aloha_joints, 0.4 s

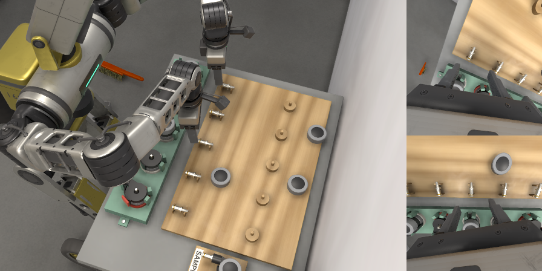R joints 120 12 -106 105 -69 74 -107, 370 18 111, 9 1 -100, 24 -97 1, 64. L joints 105 58 -91 123 98 -94 79, 375 217 111, 9 2 -100, 24 -97 1, 65. Torso joints 350. Base. Camera 610 -626 1174, -17 50 -85, 95 32 0
[1.828, 1.018, -1.590, 2.147, 1.704, -1.639, 1.374, 0.59, 2.091, 0.201, -1.852, 1.825, -1.201, 1.284, -1.872, 0.58, 0.350, 0.000, 0.000, 0.000]

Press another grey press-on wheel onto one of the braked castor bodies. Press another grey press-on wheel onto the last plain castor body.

[1.790, 0.823, -1.621, 1.830, 1.562, -1.545, 1.169, 0.59, 2.045, 0.176, -1.931, 1.564, -1.286, 1.260, -2.005, 0.58, 0.348, 0.000, 0.000, 0.000]
